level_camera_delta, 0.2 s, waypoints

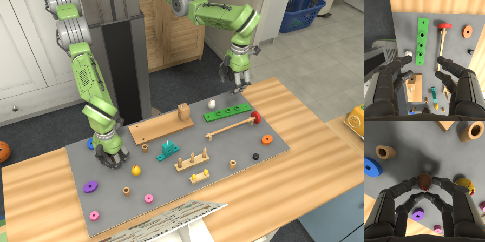R -223 830 547, -3 100 0, 93 2 -37, 27, tips 18 -21 146, 18 22 146, -18 6 146, -18 -6 146. L 197 684 784, 0 100 0, 44 0 -90, 50, tips 18 33 147, 18 -33 147, -18 -33 147, -18 33 147. Base. Camera 869, 2 75 66, 100 -2 0

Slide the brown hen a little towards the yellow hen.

R500508499501500500485t500507498i500490497m500489495r500511495 L500501499499499501501t500500500i500500500m500500500r500500500 B500500500
